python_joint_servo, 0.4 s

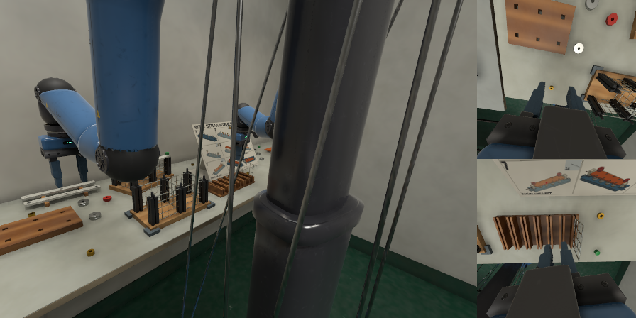R joints 13 13 87 0 -99 -38, 509 -314 133, 1 0 -100, 42 -91 0, 19. L joints 20 -2 114 0 -112 -5, 390 331 182, 0 0 -100, 26 -97 0, 45. Torso joints 820. Base. Camera -306 280 439, 77 -56 -30, -57 -82 7
right.servo_j([0.227, 0.231, 1.511, 0.002, -1.736, -0.657])
right.gripper.move(0.019)
left.servo_j([0.354, -0.038, 1.995, -0.004, -1.959, -0.095])
left.gripper.move(0.045)
torso.move(0.820)
base.move(0.000, 0.000, 0.000)

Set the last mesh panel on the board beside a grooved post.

right.servo_j([0.327, 0.296, 1.398, -0.006, -1.688, -0.587])
left.servo_j([0.356, -0.039, 1.995, -0.004, -1.959, -0.096])
